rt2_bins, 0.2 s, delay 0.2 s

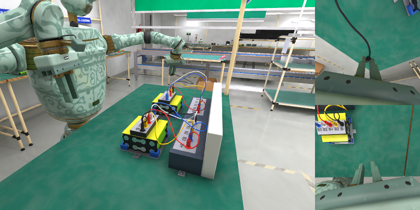R 370 -348 252, 15 2 -99, 19 -98 1, 20. L 482 405 164, -20 29 -94, -82 -57 0, 13. Base. Camera 752 -695 431, -29 86 -41, 95 32 1

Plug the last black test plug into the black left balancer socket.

0 128 128 128 128 128 128 208 149 111 139 104 114 123 254 128 128 128
